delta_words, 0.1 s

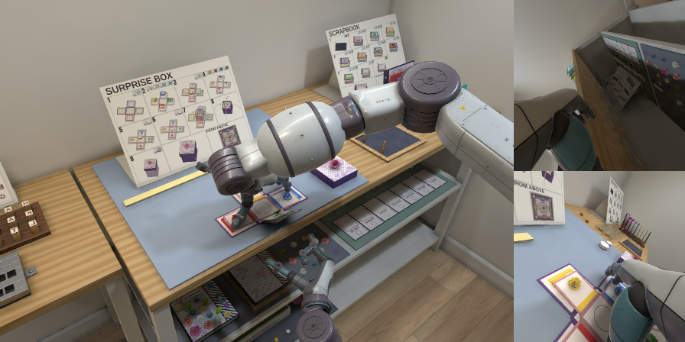R 10 717 776, 5 100 6, 64 -8 77, 119, tips 21 -45 129, 34 161 136, 3 161 147. L 95 777 669, -59 -1 81, -81 1 -59, 86, tips 21 14 152, 21 -130 152, 9 -55 93. Base. Camera 1548, 0 61 79, 100 0 0

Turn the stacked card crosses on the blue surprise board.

R left 2 down 5 away 3 ccw 6t500501500i500500500m499496502 L down 1 tipaway 0 open 1t500500500m500500500 B500500500
